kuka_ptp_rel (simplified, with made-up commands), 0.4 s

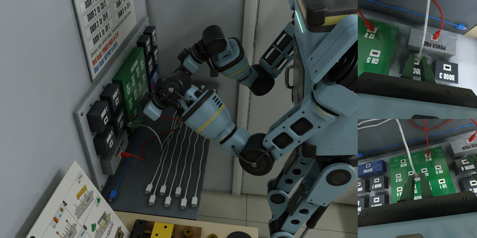R joints 37 -8 -33 113 -16 -104 26, 493 -46 1058, 71 -1 -71, 1 100 0, 15. L joints 37 -1 -17 100 -6 -85 17, 584 144 996, 71 0 -71, 1 100 0, 15. Torso joints 516. Base. Camera 264 961 1630, 17 -79 -59, -98 -17 -5

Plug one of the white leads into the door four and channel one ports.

R: PTP_REL {A1 0.06, A2 0.00, A3 0.07, A4 -0.23, A5 0.08, A6 0.15, A7 0.02}
R: GRIP(0.0)
L: PTP_REL {A1 1.39, A2 -0.30, A3 0.18, A4 -2.58, A5 0.15, A6 1.13, A7 -0.01}
L: GRIP(0.0)
